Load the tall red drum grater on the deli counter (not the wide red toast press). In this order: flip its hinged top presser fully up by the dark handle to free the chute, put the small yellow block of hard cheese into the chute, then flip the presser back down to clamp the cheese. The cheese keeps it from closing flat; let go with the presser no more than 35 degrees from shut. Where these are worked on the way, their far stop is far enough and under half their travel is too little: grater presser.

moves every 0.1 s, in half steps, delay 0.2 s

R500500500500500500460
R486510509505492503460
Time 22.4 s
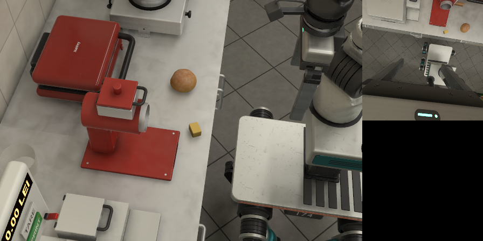C555 R561683398500600500515500599128e619646456

R465528523511478507460
R436550543519460513500
R412570561527446519500
R394580571530436524500
R385586575534430527460
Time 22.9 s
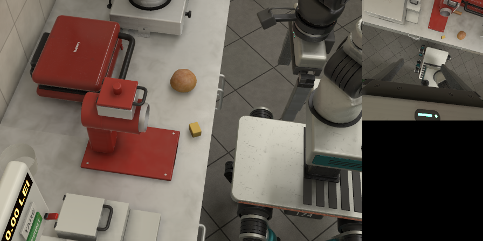C555 R551691405492599509494490599103e618646456

R381586577535426527468
R381588577536426529500
R381586575536426529500
R381586575536426529500
R380586573536426529500
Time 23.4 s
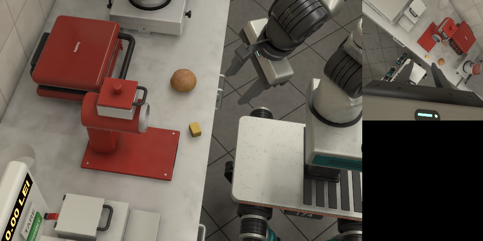C555 R528708420467592522453464580060e621646458

R379586569535426527500
R381584568535426527500
R382584566535426527500
R392578558533432525500
R407568550528440523500
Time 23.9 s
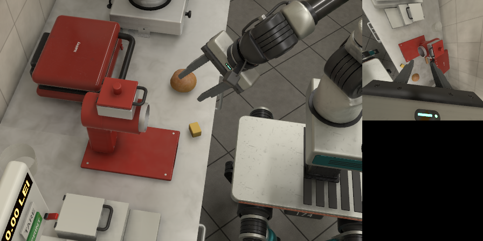C555 R504725433441578519431438537060e621646459

R432552536520454517500
R455534524512468513500
R476518512507482508500
hold
R496504501
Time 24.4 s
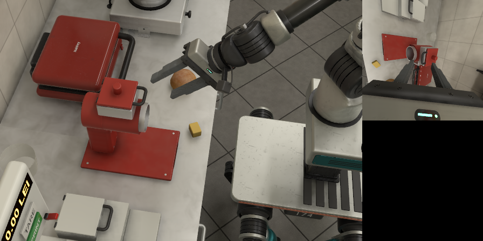C555 R493734439429570511431429512060e618646458

hold
hold
hold
R484520501500500500464
R466540504
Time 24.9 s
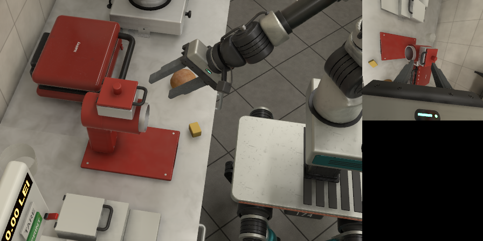C555 R492734440429569511432428510060e617646458

R447562506
R440570508
R445560506
R458546505500500500500
R474526504
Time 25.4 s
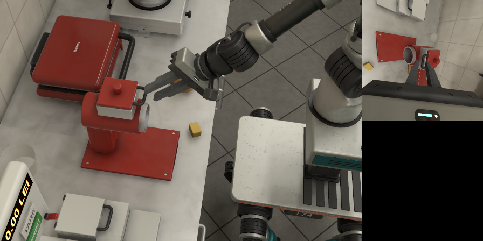C555 R482746441429569511431428510024e605647453

hold
hold
hold
hold
R500500500500500500483
hold
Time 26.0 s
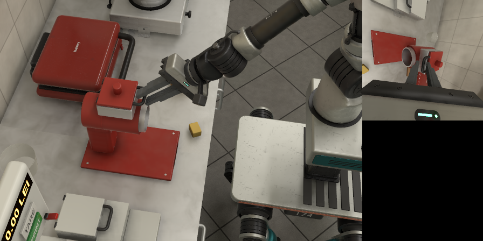C555 R480748441429569511431428510024e600648451

hold
hold
R502494499
R502480499497502497497
R498462501498502494504
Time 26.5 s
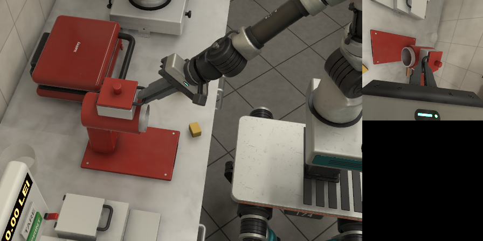C555 R480748441429569511431428509009e600648451

R492440502498502492500
R484428503498504492500
R476424503498504492500
R468426506498504492500
R458430507498502492500
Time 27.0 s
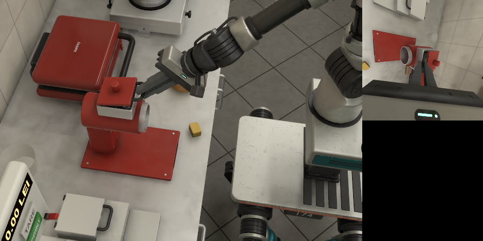C555 R479740441433574510427432510009e603647453

R452436508498502492500
R444442509498502492500
R438448511498502492500
R432456511498502492500
R428464512498500492500
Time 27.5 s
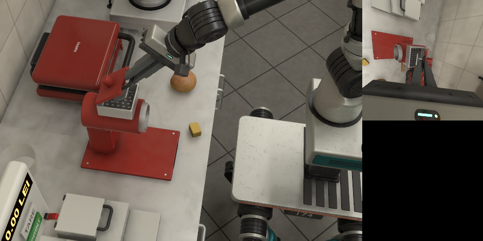C555 R470726443439579509422438512009e597649453

R426472512500500492500
R423478514500500492500
R423486514500500492500
R426494512500498494500e420540491
R435500512500498494500
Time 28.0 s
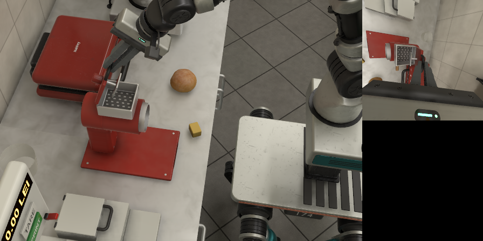C555 R456719445445583509418444513009e582654452

R450504509
R466504506499498498500
R480502504
hold
hold
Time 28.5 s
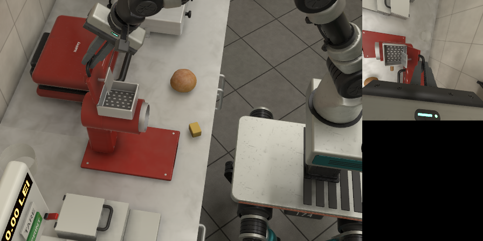C555 R447720446448585509416447514009e571660451

hold
hold
R499498503500498500540
R503494501500498500540
R515474500501498502540
R532456496500498500536
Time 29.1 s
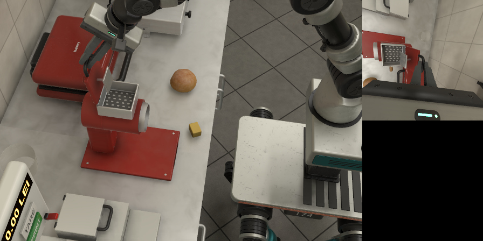C555 R446719447448585508416447514030e570661452

R561442508497506499500
R589440529492514496500
R612462557485526492500
R629488579480534489500
R637524585476538489500
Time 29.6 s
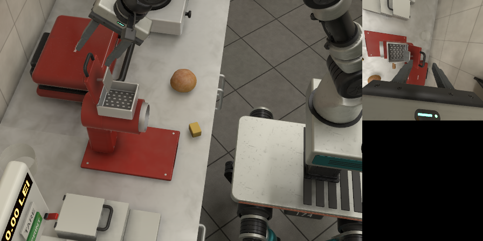C555 R456711449449585508416448518066e581654453

R639550576475540487500
R639576555475542487500
R635594536474544485500
R629612519475544487500
R625620503475542487500
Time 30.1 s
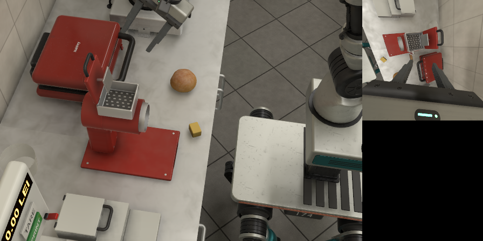C555 R482718463457590506422459547066e602647458

R618628495477540488500
R610634491477538488500
R601640489477538488500
R591646491477538486500
R579650490477538488500
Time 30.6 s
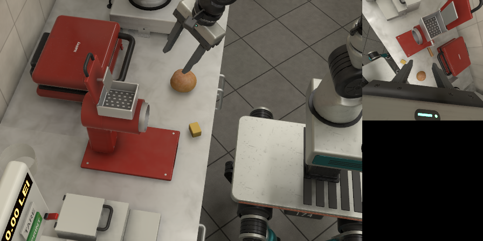C555 R506742464466594502436475573066e614646458

R567656492479536488500
R555660494480532489500
R542660495482530491500
R529646497485526492500
R518622498487522493500
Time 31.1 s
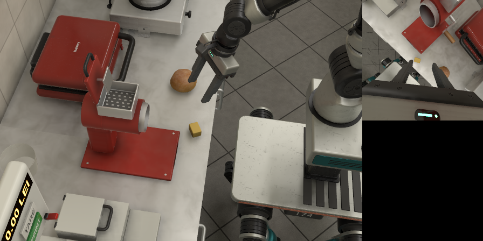C555 R521776462473596495457493590066e604647459

R508586500492514496500
R504554501495510497500
R502528499
hold
hold
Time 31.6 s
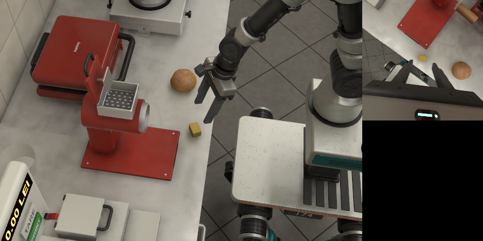C555 R523793462476597492467500594066e589651461

hold
hold
R494518500
R489538497
R482564495
R477578494
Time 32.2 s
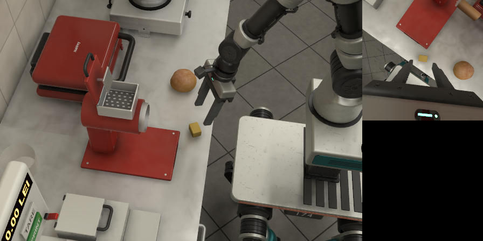C555 R523796462476597492467500595066e586652462

R480578496
R482570495
R486554494
R488542495
R492530496
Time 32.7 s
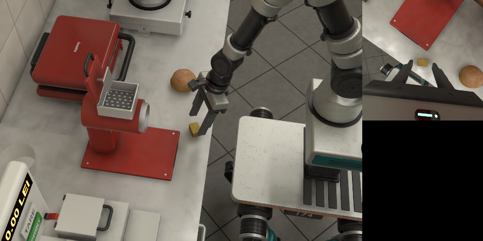C555 R519810461476597492467500595066e571661468

R496518499
R497510499
hold
hold
hold
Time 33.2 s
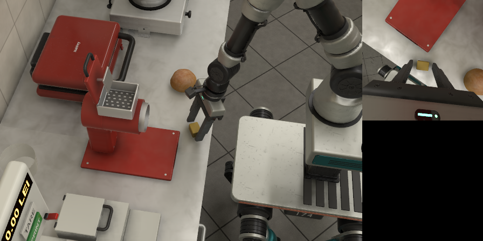C555 R518814460476597492467500594066e567664470

hold
R500500500500500500470
hold
hold
hold
R500488500
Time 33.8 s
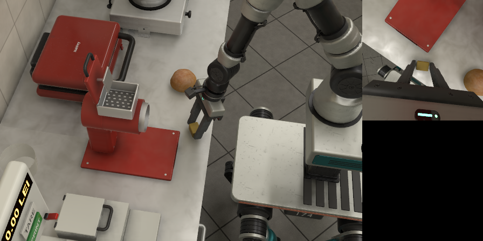C555 R518814460476597492467500595039e567664470

R500466500500500500496
R500432500500502500500
R500394500500506500500
R498366501500510500500
R496346501500512500500
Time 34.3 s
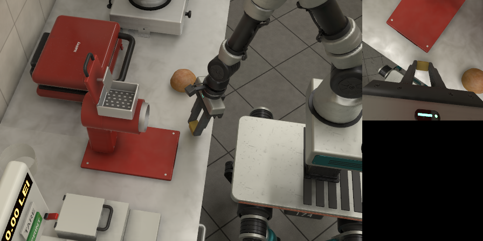C555 R518808460476597492468500595039e574658465

R490338501500514500500
R482336503500516500500
R473340506499518498500
R457342511500520500500
R440350515500522500500
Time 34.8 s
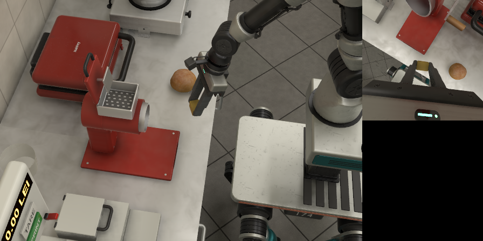C555 R516778460474596494476500597039e599648457

R421358516500524500500
R402372516500528500500
R385388513500528500500
R372408498500530500500
R365428477500530500500e396532467
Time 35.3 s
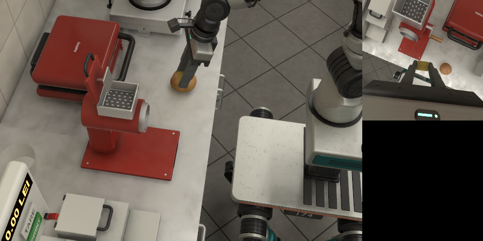C555 R499747463474597498494500600039e600648457

R369452449500526500500
R378474423501522502500
R399492410501516502500
R420506410501512502500
R446512427
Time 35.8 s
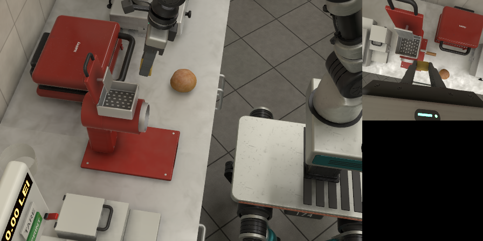C555 R477737456475597503511500599039e579656449

R467512447501504502500
R482506470
hold
R496500495
hold
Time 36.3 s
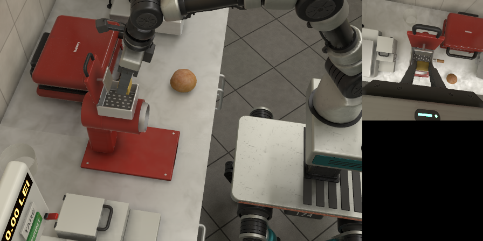C555 R467739443475597504515499599039e573660444

hold
R501516502
R503530501
R503548501
R502556499
R502556499
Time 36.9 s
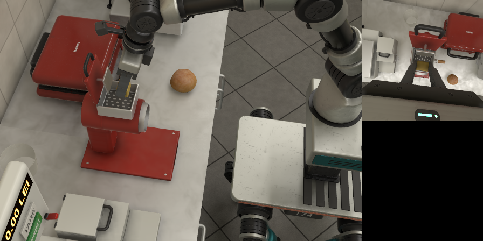C555 R467743443474597504515500599039e572660444

R502552499
R502540499
R502532499
hold
hold
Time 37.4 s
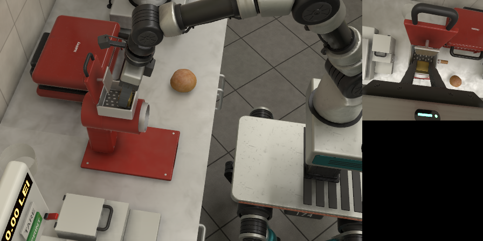C555 R468752443475597504515500599039e571661444

hold
hold
R500498500500500500510
R503494501
R506474500
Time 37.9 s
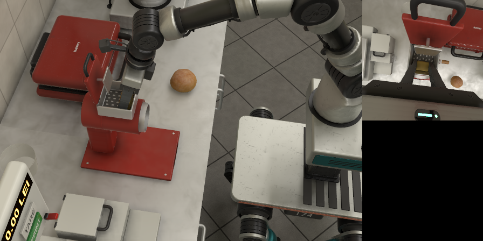C555 R468753443475597504515500599049e571661444

R512452498500498500500
R514426498507484502500
R515410500516468503500
R508400500526442504500
R501400502535422506500
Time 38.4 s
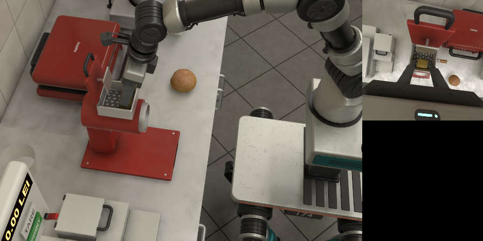C555 R470742443473596506505495600049e575659445

R496400501542408508500
R492404502545402509500
R490408501547400509500
R484414503547400509500
R472420504545402509500
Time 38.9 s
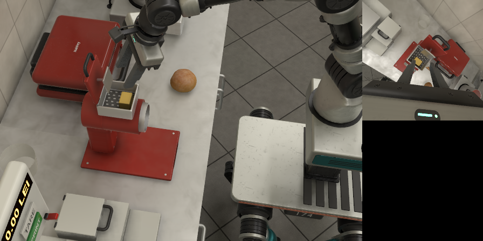C555 R469724443463592512453470583049e583654447

R456428505543404510500
R424450511540410508500
R400480514538420507500
R400512516526444504500
R418534513
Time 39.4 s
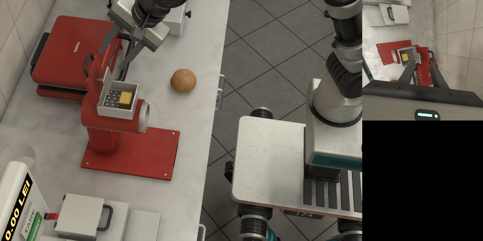C555 R459712444450586510418450528049e581655450

R446540508505488503500
R464540505
R478530503
R486520502
hold
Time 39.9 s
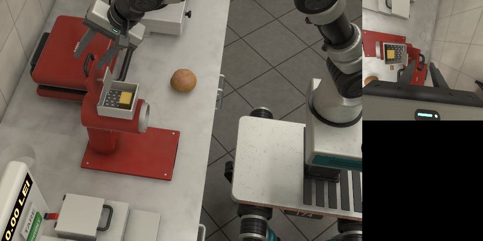C555 R447719446448585508416447513049e571660450

hold
hold
R500502500
hold
hold
R500500500500500500460
